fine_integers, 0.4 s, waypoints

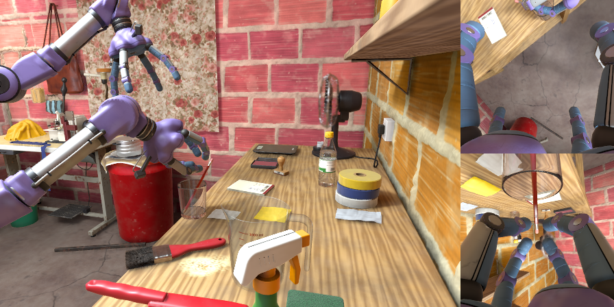R 797 -217 167, 81 6 -59, 39 69 61, 34, tips 0 -27 179, 26 0 179, 0 27 179, -26 0 179. L 748 -14 375, 17 -26 -95, -75 -66 5, 195, tips 0 110 179, 110 0 179, 0 -110 179, -110 0 179. Camera 318 -982 419, 60 76 -25, 78 -63 -2
79735,-21731,16714,8518,20799,5088,3394,0,-2704,17931,2594,-15,17859,-42,2650,17924,-2619,9,17913,74756,-1396,37520,26837,-12094,3995,19540,0,10979,17881,10987,0,17877,0,-10987,17877,-10987,-2,17877

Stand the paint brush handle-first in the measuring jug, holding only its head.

76860,-22174,20026,7809,21117,4642,9436,0,-5686,17939,5694,-15,17959,-42,5650,17924,-5619,9,17913,74730,-1392,37540,26837,-12095,3999,19540,0,10979,17881,10987,0,17877,0,-10987,17877,-10987,-2,17877
